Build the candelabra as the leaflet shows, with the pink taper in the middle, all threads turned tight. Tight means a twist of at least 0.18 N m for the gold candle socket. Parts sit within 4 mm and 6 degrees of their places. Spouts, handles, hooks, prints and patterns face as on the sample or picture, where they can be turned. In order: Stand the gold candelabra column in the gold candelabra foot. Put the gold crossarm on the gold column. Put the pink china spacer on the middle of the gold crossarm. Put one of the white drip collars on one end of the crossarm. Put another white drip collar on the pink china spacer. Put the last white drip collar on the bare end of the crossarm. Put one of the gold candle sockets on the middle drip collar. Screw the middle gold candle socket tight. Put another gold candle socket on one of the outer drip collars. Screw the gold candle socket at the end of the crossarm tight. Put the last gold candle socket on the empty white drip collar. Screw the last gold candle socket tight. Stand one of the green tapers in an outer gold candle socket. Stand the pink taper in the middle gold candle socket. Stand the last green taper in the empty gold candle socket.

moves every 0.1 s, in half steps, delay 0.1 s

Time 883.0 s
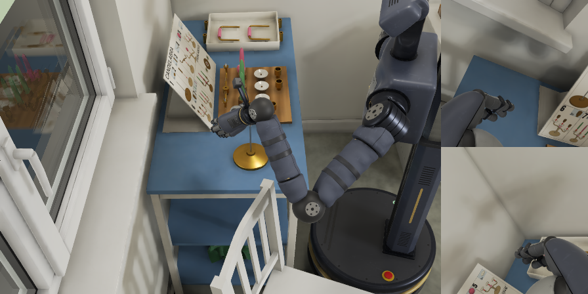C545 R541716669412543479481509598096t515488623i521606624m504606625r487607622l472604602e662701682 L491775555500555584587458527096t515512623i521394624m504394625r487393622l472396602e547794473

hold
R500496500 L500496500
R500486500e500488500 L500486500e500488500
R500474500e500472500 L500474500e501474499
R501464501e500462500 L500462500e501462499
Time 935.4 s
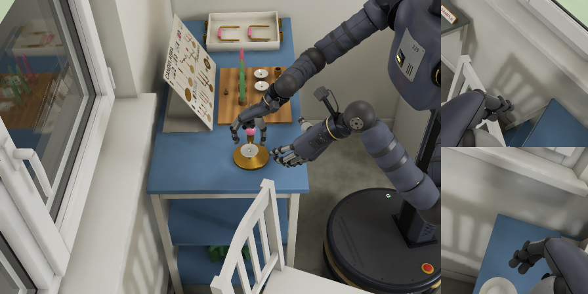C545 R507785538493596472403501526067t514505625i524587625m506587625r490541561l478540555e565769613 L531735486461554574564458565096t515512623i521394624m504394625r487393622l472396602e619754440

R513478603501516499500t501500500r500500502
R514482605501516499500l500500502
R515484604501516499500r500500502
R515484604501516499500
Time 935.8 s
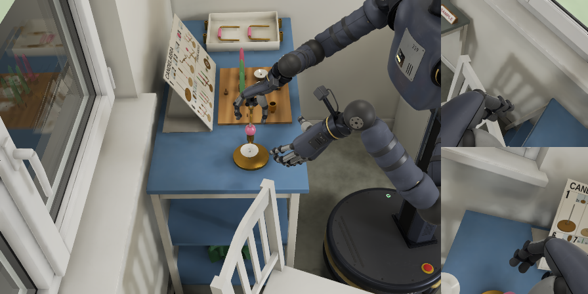C545 R510781560490596473407501538068t515505625i524588625m506588625r490541563l479538558e567770628 L531735487461555574564458565096t515512623i521394624m504394625r487393622l472396602e619754440

R514486605501516499500r500500502l500501501e520498577
R514490605501516499500e525494578
R514492605501516499500e532494576
R514496605501516499500r500499501e537494576
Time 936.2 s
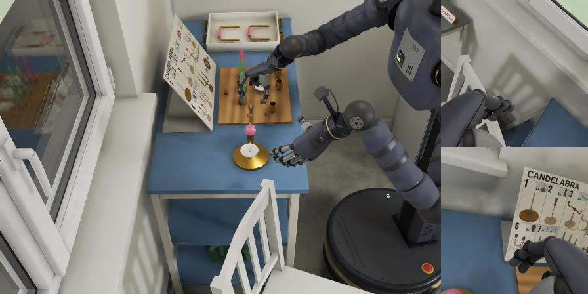C545 R513778582487596475413501548068t515505625i524588625m506588625r490541565l479539559e572770644 L531735487461554574564458565096t515512623i521394624m504394625r487393622l472396602e619754440

R514500605501516499500
R514504605501516501500
R514508605501516501500
R514514605501516499500
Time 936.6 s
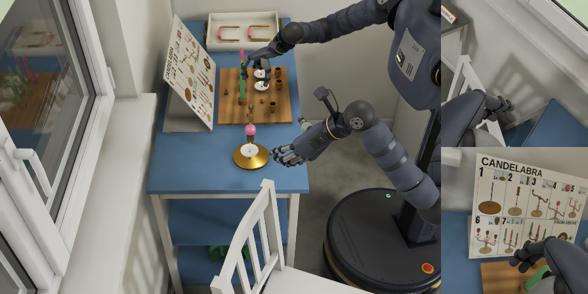C545 R516778606484596477419501559068t515505625i524588625m506588625r490540566l479539559e582769660 L531735487461554574564458565096t515512623i521394624m504394625r487393622l472396602e619754440

R513518603501516499500e560474571
R512522601501516499500e562470568
R515526601501516499500e565468565
R515530601500516500500e566464558
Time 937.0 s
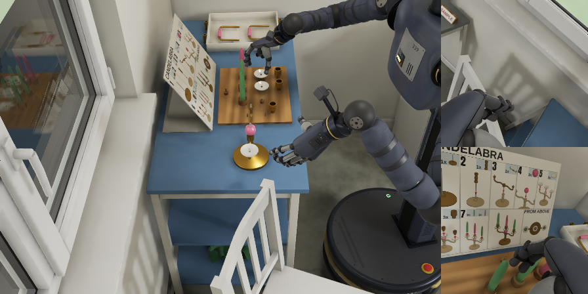C545 R518782628482596479427501568068t515505625i524588625m506588625r490540566l479539559e595764676 L531735487461554574564458565096t515512623i521394624m504394625r487393622l472396602e619754440

R513532600501516501500e566460553
R513532600503516500500
R513534600501516499500
R513534600500516500500
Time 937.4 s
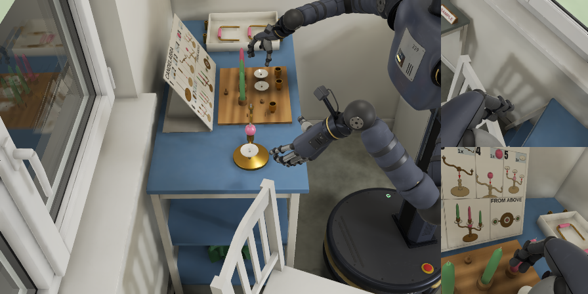C545 R521789650480596482435501576068t515505625i524588625m506588625r490540566l479539559e609755688 L531735487461554574564458565096t515512623i521394624m504394625r487393622l472396602e619754440

R513540597501518501500
R512558580503518500500
R509576559501518499500
R503586532501516499500e509538481
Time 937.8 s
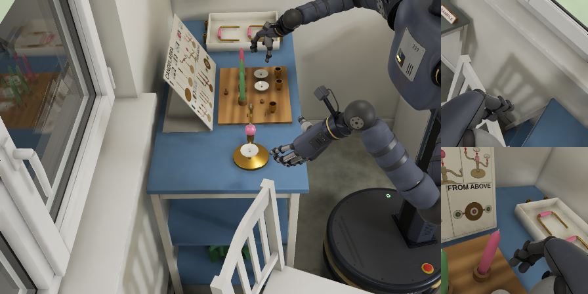C545 R523800669478596485445501584068t515505625i524588625m506588625r490540566l479539559e620752692 L532735487461554574564458565096t515512623i521394624m504394625r487393622l472396602e619754440

R502588510501514499500e500544476
R501570499501510501500e499538477
R500546497e500528482
R501520499
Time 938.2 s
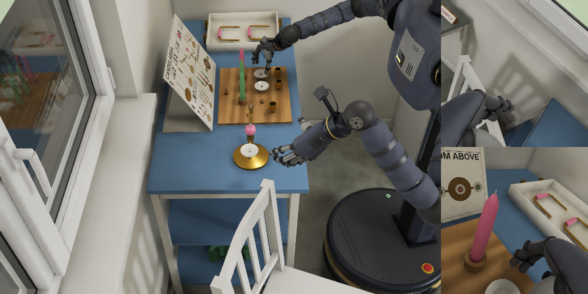C545 R524817672477597487453500588068t515505625i524588625m506588625r490540566l479539559e621760687 L531735487461555574564458565096t515512623i521394624m504394625r487393622l472396602e619754440

R501506499
hold
hold
R500512500501500499500
R500522500
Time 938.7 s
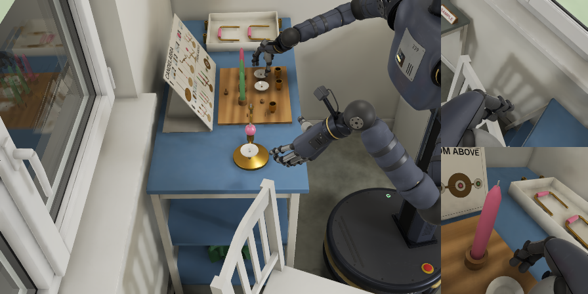C545 R524818672477596488453500588068t515505625i524588625m506588625r490540566l479539559e622762686 L531735487461555574564458565096t515512623i521394624m504394625r487393622l472396602e619754440

R500526500
R500522500t500504500i500495500m500496500
R500514500i500494500m500495500
Rt500504500i500494500m500495500
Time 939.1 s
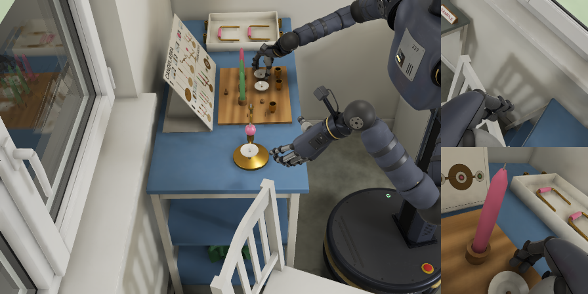C545 R524823672478597488453500588066t515506625i524587625m506588625r490540566l479539559e621765684 L531735487461555574564458565096t515512623i521394624m504394625r487393622l472396602e619754440

R500500500t500504500i500495500m500495500
Rt500504500i500495500m500495500
Rt500504500i500495500m500495500
Rt500499500i500499500m500495500
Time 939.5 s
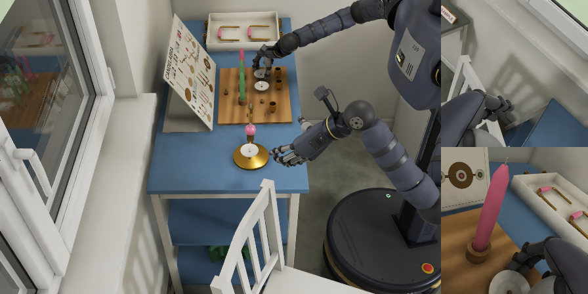C545 R524824672477597488453500588054t515511625i524580625m506581625r490540566l479539559e621765684 L531735487461555574564458565096t515512623i521394624m504394625r487393622l472396602e619754440

R500500500t500501500m500499500
Rt500507499i499498500m500498499r500500498l500500499
Rm500499499r500500497l500500497
Ri499496500m500497500
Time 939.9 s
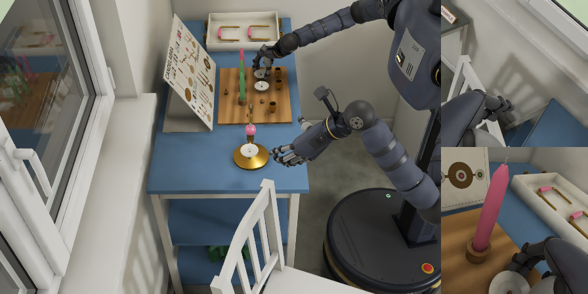C545 R524824672477597488453500588053t515511624i524579625m506579625r490540565l479539559e621765684 L531735487461555574564458565096t515512623i521394624m504394625r487393622l472396602e619754440

Rm500496500r500500497l501501497
Rr500500497
R500496500t500506500l500501498
R500480500
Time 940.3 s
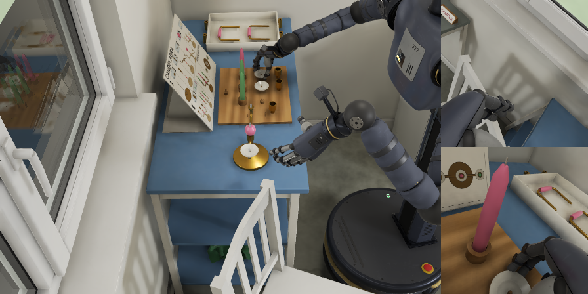C545 R524824672477597488453500588052t515512624i524578625m506579626r491540561l479540555e621765684 L531735487461555574564458565096t515512623i521394624m504394625r487393622l472396602e619754440

R501458499500496500500r499501499l500500499
R502436486500490500500e499462526
R505424467500484500500e495456527
R508438437500482500500e489478512
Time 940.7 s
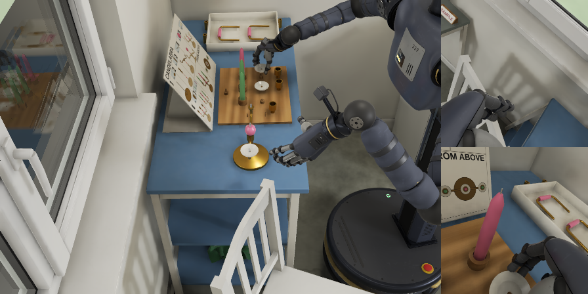C545 R524816671478597487450500587052t515512624i524578625m506579626r490541560l478541554e621761687 L531735487461555574564458565096t515512623i521394624m504394625r487393622l472396602e619754440

R510458410500482500500e483504495
R512470396500482500500e476520484
R512470396500482500500e472526478
R511470397499482499500e466532472
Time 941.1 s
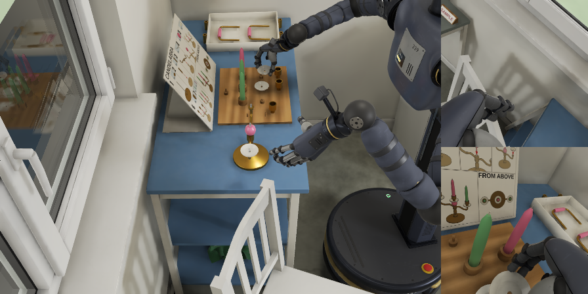C545 R526804650480597484438499578052t515512624i524578625m506579626r490541560l478540554e618760687 L531735487461555574564458565096t515512623i521394624m504394625r487393622l472396602e619754440

R509470396499480499500e461536466
R505470395500480500500e454538459
R499470395499482501500e447538451
R492470397499482499500
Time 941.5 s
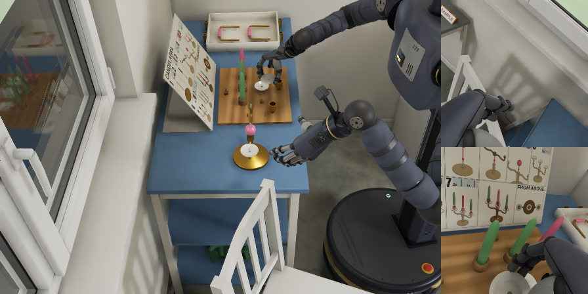C545 R528798628482597482427499569052t515512624i524578625m506579626r490541560l478540554e609767680 L531735487461555574564458565096t515512623i521394624m504394625r487393622l472396602e619754440

R487470397500480500500
R482470396500480500500
R478470398500482500500
R473468401499482501500
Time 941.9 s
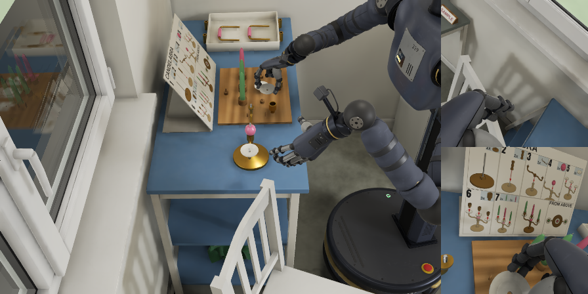C545 R526792608485597480419499559052t515512624i524578625m506579626r490541560l478540554e596775666 L531735487461555574564458565096t515512623i521394624m504394625r487393622l472396602e619754440

R467468401497482500500e433502428
R463470403499482499500
R460470403500480500500
R460470403499480501500
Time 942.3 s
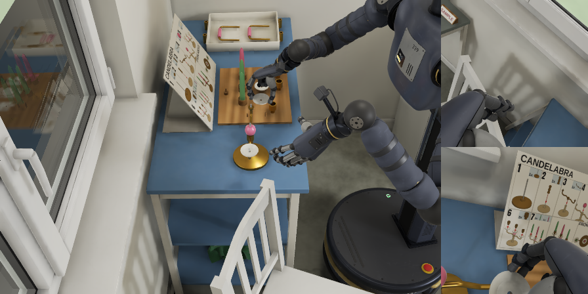C545 R518784583488597477411500546052t515512624i524578625m506579626r490541560l478540554e581776648 L531735487461555574564458565096t515512623i521394624m504394625r487393622l472396602e619754440

R460472406499482501500
R464484417499482501500
R472502432499484501500
R485520463499490501500
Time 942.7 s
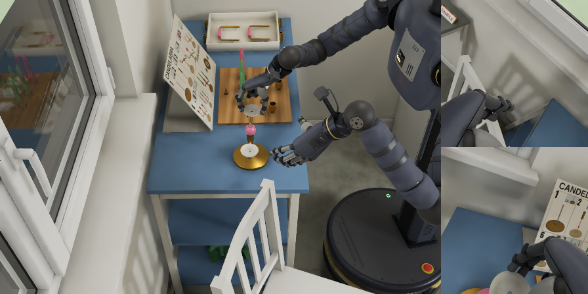C545 R510780564491597476406499533052t515512624i524578625m506579626r490541560l478540554e571773632 L531735486461555574564458565096t515512623i521394624m504394625r487393622l472396602e619754440

R495532490500494500500e506504505
R500524503
hold
hold
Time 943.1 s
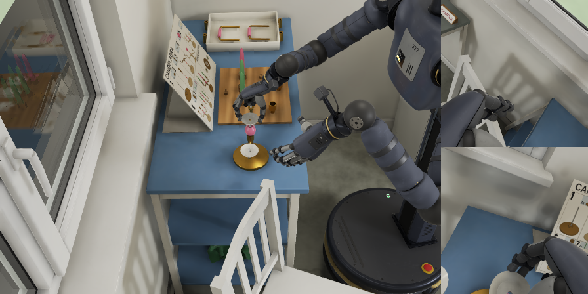C545 R508785561492597475404500529052t515512624i524578625m506579626r490541560l478540554e570773631 L531735487461555574564458565096t515512623i521394624m504394625r487393622l472396602e619754440

hold
hold
R500504500
R500510500499500501500
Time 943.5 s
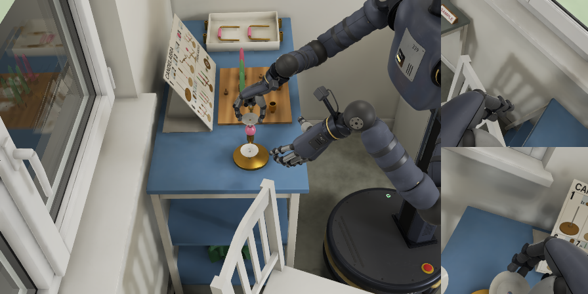C545 R508785561492597475404499529052t515512624i524578625m506579626r490541560l478540554e571773631 L531735487461554574564458565096t515512623i521394624m504394625r487393622l472396602e619754440

R501512499
R500510500
R500508500
R500510500
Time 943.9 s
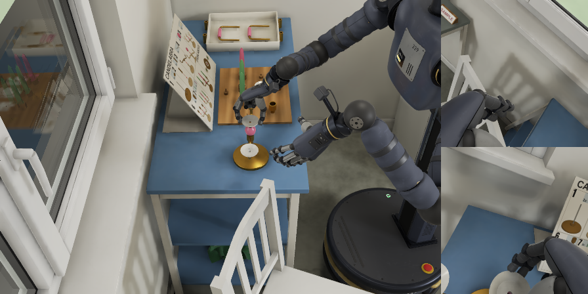C545 R508787561491596475404499529052t515512624i524578625m506579626r490541560l478540554e572774631 L531735487461555574564458565096t515512623i521394624m504394625r487393622l472396602e619754440

R500510500
R500510500
R500510500
R500510500
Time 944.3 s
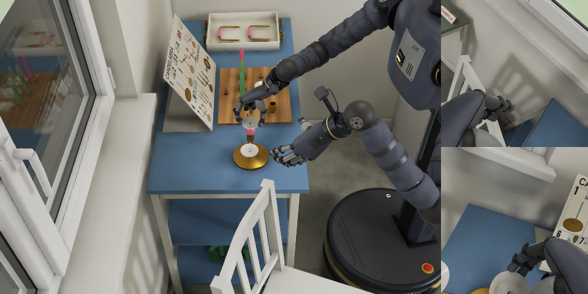C545 R508789561491596475404499529052t515512624i524578625m506579626r490541560l478540554e572775631 L531735487461555574564458565096t515512623i521394624m504394625r487393622l472396602e619754440

R501508501
R501506501
R500502500
hold
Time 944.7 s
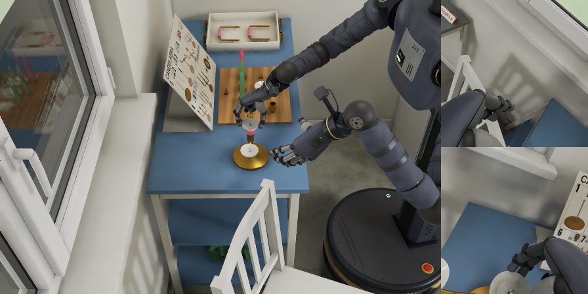C545 R508791561491596475404499529052t515512624i524578625m506579626r490541560l478540554e573776632 L531735487461555574564458565096t515512623i521394624m504394625r487393622l472396602e619754440

hold
R500498500t501504500i500498500m500498499
Rt500501500i500499500m500499500
R500498500t500499500i500501500m500501500
R500494500t500498500i500503500m500503500
